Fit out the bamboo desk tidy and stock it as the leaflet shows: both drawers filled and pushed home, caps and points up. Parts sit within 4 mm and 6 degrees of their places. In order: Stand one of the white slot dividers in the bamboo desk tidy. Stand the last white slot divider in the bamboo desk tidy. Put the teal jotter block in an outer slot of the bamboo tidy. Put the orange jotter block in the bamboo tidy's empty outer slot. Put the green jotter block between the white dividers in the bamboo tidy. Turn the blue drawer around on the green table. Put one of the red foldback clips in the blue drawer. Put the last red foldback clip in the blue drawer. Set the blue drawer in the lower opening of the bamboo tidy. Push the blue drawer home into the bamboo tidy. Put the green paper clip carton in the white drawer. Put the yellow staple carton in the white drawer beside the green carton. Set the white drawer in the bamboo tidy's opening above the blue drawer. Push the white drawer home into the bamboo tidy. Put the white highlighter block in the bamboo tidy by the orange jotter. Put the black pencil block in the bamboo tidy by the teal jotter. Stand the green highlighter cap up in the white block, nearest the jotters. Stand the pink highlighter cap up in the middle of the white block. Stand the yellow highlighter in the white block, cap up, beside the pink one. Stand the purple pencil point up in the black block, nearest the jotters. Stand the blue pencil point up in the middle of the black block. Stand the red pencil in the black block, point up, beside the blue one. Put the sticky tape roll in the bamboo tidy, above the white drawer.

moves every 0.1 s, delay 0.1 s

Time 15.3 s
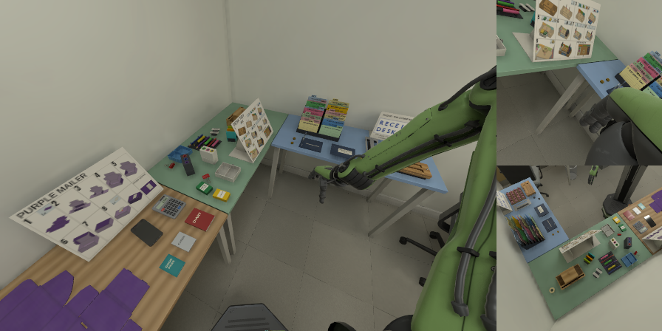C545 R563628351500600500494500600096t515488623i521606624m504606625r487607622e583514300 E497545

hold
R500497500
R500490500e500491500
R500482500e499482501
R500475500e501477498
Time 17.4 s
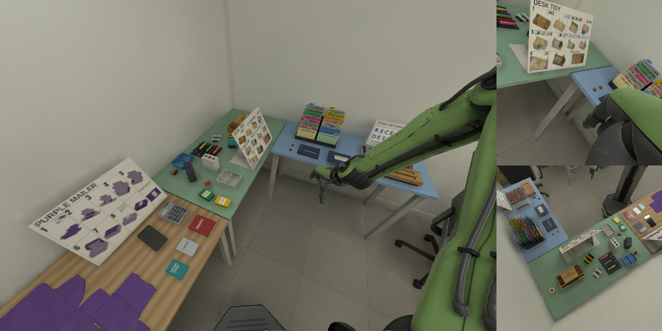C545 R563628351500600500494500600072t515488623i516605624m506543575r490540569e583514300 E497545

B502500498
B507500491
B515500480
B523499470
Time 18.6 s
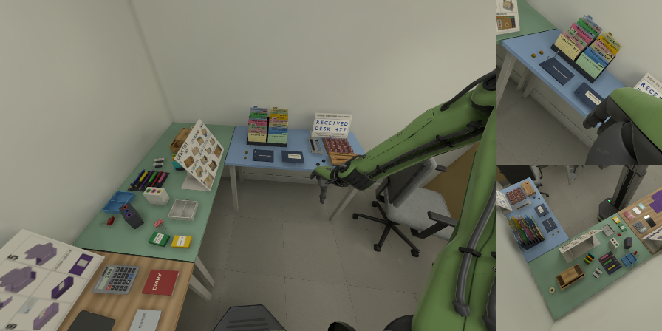C545 R564628351500600500494500600072t515488623i516605624m506543574r490540566e582514299 E497545

R501500500 B561495422
R501500500 B561495421
B559496425
B557496429
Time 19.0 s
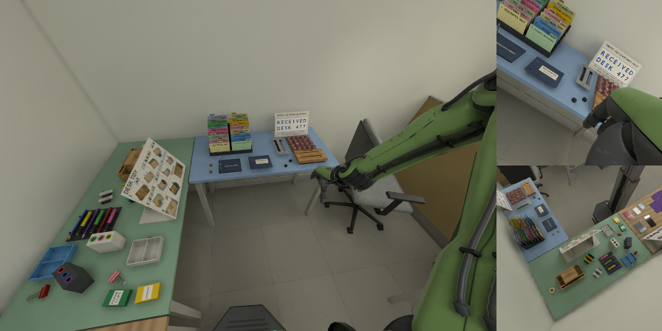C545 R564628351500600500494500600072t515488623i516605624m506543574r490540566e582514298 E497545

B553496431
B549496436
B544497444
B538498453
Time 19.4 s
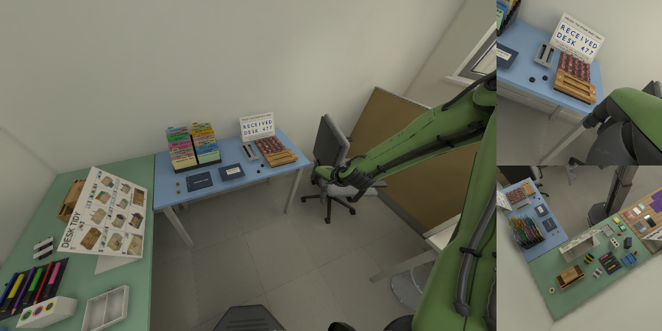C545 R564628351500600500494500600072t515488623i516605624m506543574r490540566e584514299 E497545

B532498461
R499499499 B525498469
R499499499 B517499479
R499499499 B509499490
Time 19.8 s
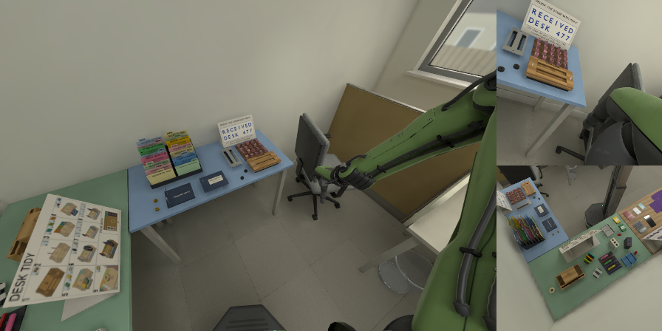C545 R564628351500600500494500600072t515488623i516605624m506543574r490540566e584514299 E497545

R498499499
B502499503
B505499509
B509499516
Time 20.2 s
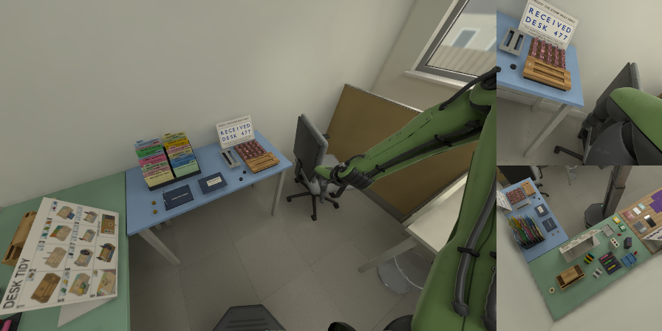C545 R563628351500600500494500600072t515488623i516605624m506543574r490540566e583514300 E497545

B512499524
R499501502 B515500531
R498500501 B517500538
B520500544
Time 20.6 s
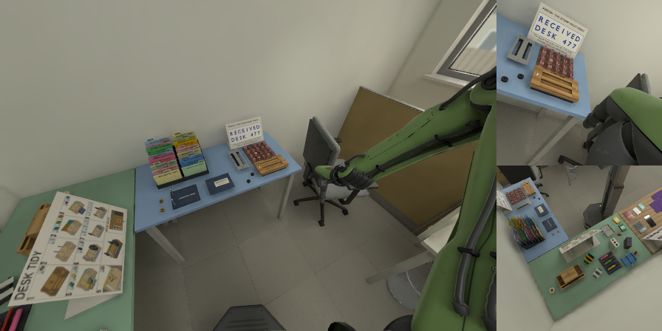C545 R563628351500600500494500600072t515488623i516605624m506543574r490540566e583514300 E497545

B523500550
B526501557
R499501502 B528501564
B530502568
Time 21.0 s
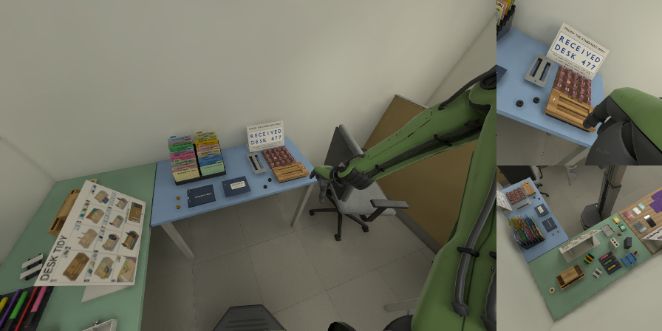C545 R563628351500600500494500600072t515488623i516605624m506543574r490540566e584514297 E497545

B533502573
B535503576
B536503579
B538503581
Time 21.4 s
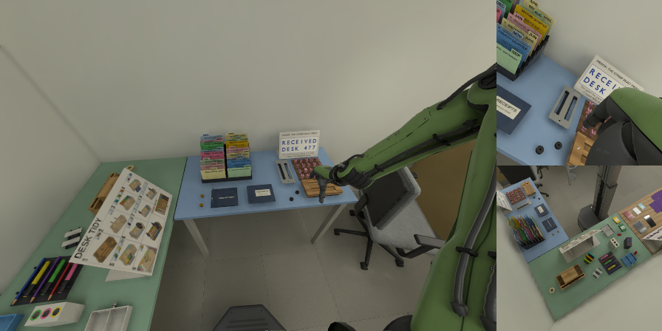C545 R563628351500600500494500600072t515488623i516605624m506543574r490540566e585514296 E497545

B539504583
R498499500 B540504585
B542504585
B542504585
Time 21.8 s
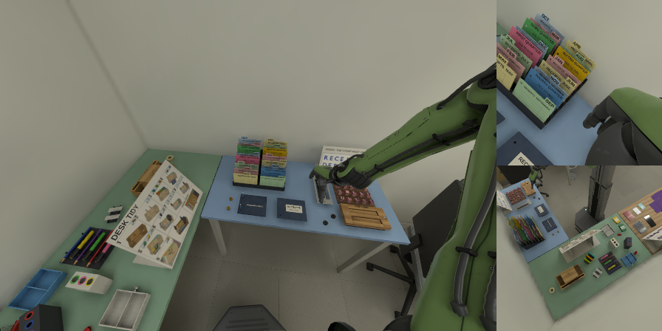C545 R563628351500600500494500600072t515488623i516605624m506543574r490540566e584514295 E497545

B543505587
B543505586
B543505584
B542505582
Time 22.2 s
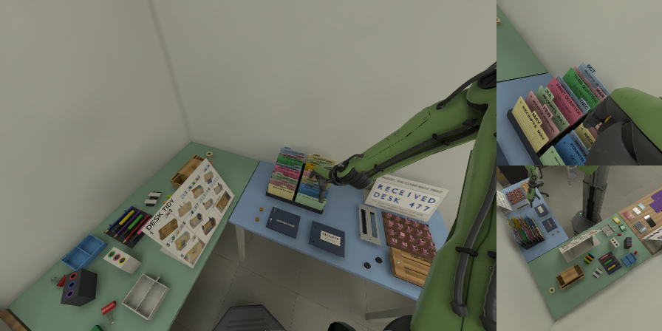C545 R563628351500600500494500600072t515488623i516605624m506543574r490540566e584514295 E497545

B542505581
B541504578
B540504576
B539504575
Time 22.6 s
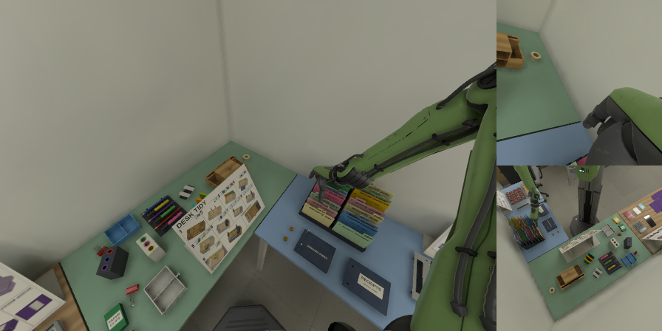C545 R563628351500600500494500600072t515488623i516605624m506543574r490540566e584514295 E497545

B538504574
B537504570
B534503565
R500499499 B532503561
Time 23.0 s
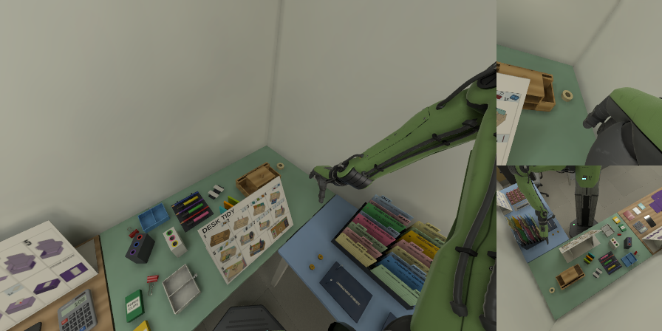C545 R563628351500600500494500600072t515488623i516605624m506543574r490540566e584514296 E497545

B530503558
B528503554
B526503547
B523502541
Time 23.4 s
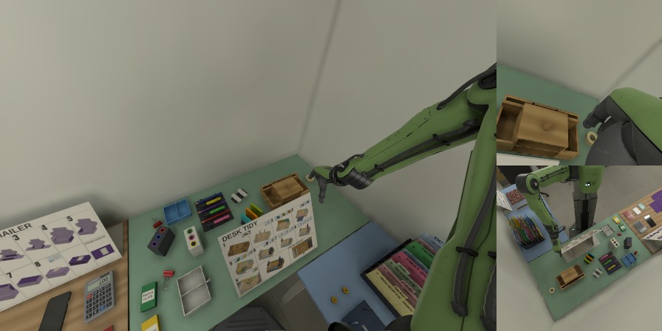C545 R563628351500600500494500600072t515488623i516605624m506543574r490540566e584514297 E497545

R500499499 B520502535
B518502532
R501499498 B515502526
B512501520
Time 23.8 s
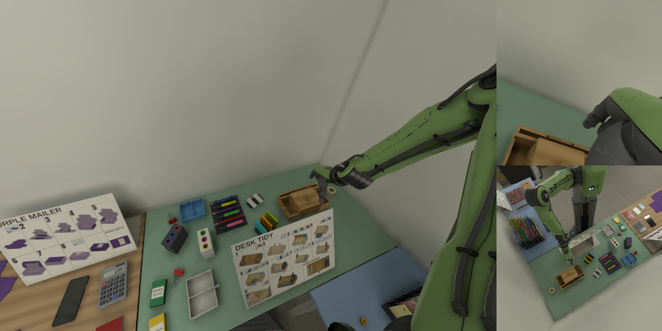C545 R563628351500600500494500600072t515488623i516605624m506543574r490540566e582514300 E497545

B509501515
R501499498 B506501511
B503501506
B501501506
